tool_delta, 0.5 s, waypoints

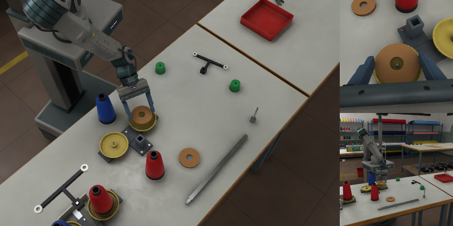R -101 1186 709, 30 72 -62, -90 1 -43, 79. Base. Camera 1264, 0 86 51, 100 0 0

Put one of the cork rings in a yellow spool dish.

R496501505500500500490
